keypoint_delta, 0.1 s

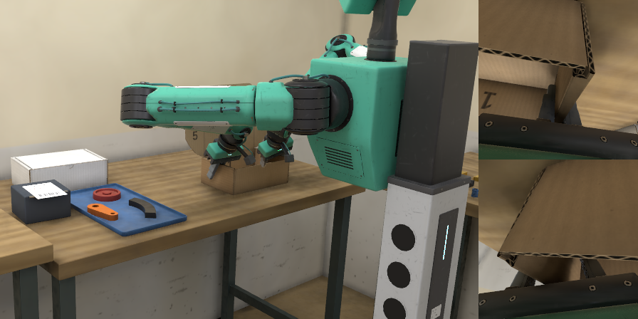R 133 533 1982, -6 80 60, -83 30 -48, 56. L -57 529 1822, -33 86 38, -75 0 -66, 9. Base. Camera 571, 1 25 97, 100 -5 0

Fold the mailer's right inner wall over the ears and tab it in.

R502522495497492506503491514 L499502500506500504492500492 B500500500
